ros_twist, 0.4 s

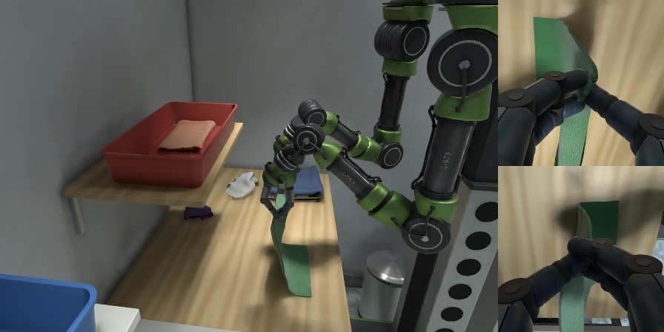R 411 -84 282, 0 0 -100, -100 -10 0, 0, tips 0 -1 144, 12 -2 144, -12 5 147. L 423 130 281, 0 1 -100, 100 2 0, 0, tips 0 8 145, 12 -3 147, -12 -3 146. Base. Camera 392 937 806, 13 -89 -43, -99 -14 0

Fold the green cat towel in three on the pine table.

right_twist: {linear: {x: 0.012, y: 0.003, z: -0.007}, angular: {x: 0.00, y: 0.00, z: 0.00}}
right_gripper: {position: 0.000}
right_thumb: {thumb_x: 0.000, thumb_y: 0.000, thumb_z: 0.000}
right_index: {index_x: 0.000, index_y: 0.000, index_z: 0.000}
right_middle: {middle_x: 0.000, middle_y: 0.000, middle_z: 0.000}
left_twist: {linear: {x: 0.007, y: 0.003, z: -0.009}, angular: {x: 0.00, y: 0.00, z: 0.00}}
left_gripper: {position: 0.000}
left_thumb: {thumb_x: 0.000, thumb_y: 0.000, thumb_z: 0.000}
left_index: {index_x: 0.000, index_y: 0.000, index_z: 0.000}
left_middle: {middle_x: 0.000, middle_y: 0.000, middle_z: 0.000}
cmd_vel: {linear: {x: 0.000, y: 0.000}, angular: {z: 0.000}}
